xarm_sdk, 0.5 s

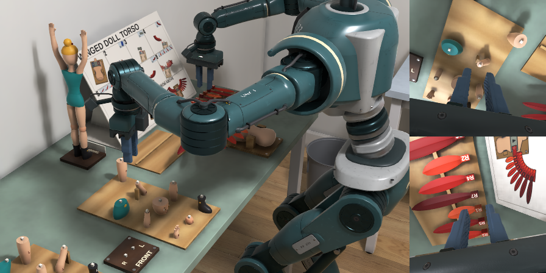R 522 -197 47, 0 0 -100, 100 0 0, 26. L 396 399 139, 0 0 -100, 21 -98 0, 22. Base. Camera -351 1396 909, 41 -76 -50, -88 -48 1
right.set_servo_cartesian([521.8, -196.9, 46.9, -179.8, -0.2, 90.1])
right.set_gripper_position(199)
left.set_servo_cartesian([395.9, 399.1, 139.0, 179.8, -0.1, 12.2])
left.set_gripper_position(168)
base.move(0.0, 0.0, 0.0)

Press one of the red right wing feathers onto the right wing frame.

right.set_servo_cartesian([522.2, -198.3, 37.4, -179.8, -0.2, 90.4])
left.set_servo_cartesian([395.8, 399.1, 139.0, 179.7, -0.2, 12.3])
